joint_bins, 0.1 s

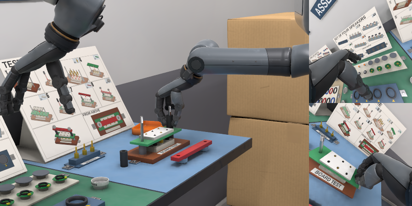R joints -17 32 11 102 25 -54 16, 443 -520 72, 0 0 -100, 94 -34 0, 12, tips 17 33 123, 25 61 124, 6 61 124, -13 40 64. L joints 83 35 -85 82 -126 63 -104, 605 -30 217, 0 0 -100, -100 1 0, 96, tips 17 13 122, 29 -106 123, 6 -107 125, -18 -107 121. Torso joints 777. Camera 181 862 419, 21 -96 -20, -98 -21 -3

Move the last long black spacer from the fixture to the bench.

128 128 128 128 128 128 128 0 129 127 128 128 128 128 128 128 128 128 128 127 128 128 128 128 128 128 128 255 128 128 128 128 128 128 128 128 128 128 128 128 128
